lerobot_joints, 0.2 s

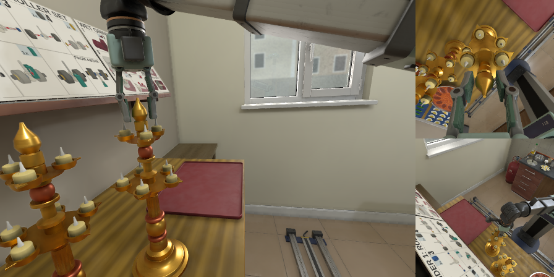R joints 19 109 122 122 0 -109 -147, 676 -221 368, 0 0 -100, -80 -61 0, 37. Torso joints 694. Camera 474 121 403, 19 -95 -25, -98 -18 -6
{"j1.pos": 19.3, "j2.pos": 109.2, "j3.pos": 121.8, "j4.pos": 121.8, "j5.pos": -0.2, "j6.pos": -109.3, "j7.pos": -146.7, "grip.pos": 38, "t1.pos": 693.7}

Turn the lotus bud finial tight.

{"j1.pos": 19.3, "j2.pos": 109.2, "j3.pos": 121.6, "j4.pos": 121.6, "j5.pos": -0.3, "j6.pos": -109.2, "j7.pos": -166.7, "grip.pos": 38, "t1.pos": 693.7}
